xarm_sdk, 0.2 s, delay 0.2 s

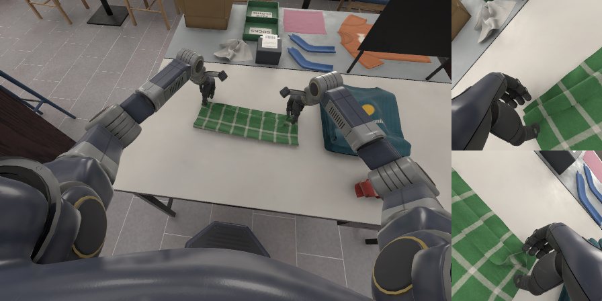R 613 -189 847, -21 -3 -98, 97 14 -21, 41, tips 15 19 125, 21 75 125, 4 75 125, -13 76 122, -28 77 109. L 659 166 846, -21 3 -98, -96 16 21, 41, tips 15 -19 124, 21 -75 125, 4 -75 125, -12 -76 121, -28 -77 110. Base. Head 8 62. Camera 99 9 1461, 46 7 -88, 14 -99 0
right.set_servo_cartesian([613.5, -189.3, 846.5, -167.8, 0.2, 98.6])
right.set_gripper_position(362)
right.move_thumb(14.8, 19.0, 124.5)
right.move_index(21.3, 74.9, 125.3)
right.move_middle(3.7, 74.9, 125.2)
right.move_ring(-12.7, 75.7, 121.7)
right.move_little(-27.9, 77.4, 109.1)
left.set_servo_cartesian([659.4, 165.7, 845.8, 167.8, -0.1, -99.5])
left.set_gripper_position(365)
left.move_thumb(14.7, -18.8, 124.0)
left.move_index(21.2, -74.6, 124.9)
left.move_middle(3.9, -75.4, 125.0)
left.move_ring(-12.5, -75.9, 121.4)
left.move_little(-27.5, -77.4, 109.6)
base.move(0.0, 0.0, 0.0)
head.move(8.1, 61.9)

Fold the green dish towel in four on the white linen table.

right.set_servo_cartesian([605.8, -184.8, 846.5, -178.2, 0.5, 96.1])
right.set_gripper_position(361)
right.move_thumb(14.9, 18.7, 124.6)
right.move_index(21.2, 75.2, 125.3)
right.move_ring(-12.7, 75.8, 121.6)
right.move_little(-27.9, 77.6, 109.1)
left.set_servo_cartesian([649.6, 166.7, 845.9, 178.2, 0.1, -98.1])
left.set_gripper_position(367)
left.move_thumb(14.8, -18.6, 124.1)
left.move_index(21.2, -74.7, 124.8)
left.move_middle(3.9, -75.5, 125.0)
left.move_ring(-12.4, -76.0, 121.4)
left.move_little(-27.5, -77.6, 109.5)
base.move(0.0, -0.2, 0.0)
